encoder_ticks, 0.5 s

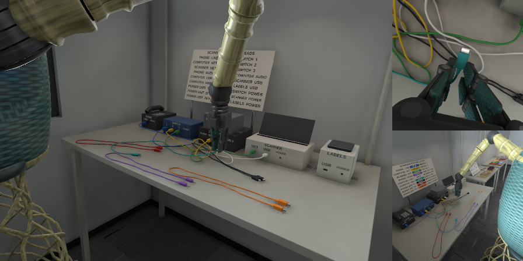R joints 121 31 25 106 -75 -37 51, 734 -249 853, 10 1 -99, 6 -100 -1, 16. Torso joints 684. Base. Camera -67 -806 1188, 73 62 -27, 66 -75 4
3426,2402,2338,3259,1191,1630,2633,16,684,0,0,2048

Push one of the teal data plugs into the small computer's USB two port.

3462,2434,2244,3377,1053,1699,2747,0,685,0,0,2048
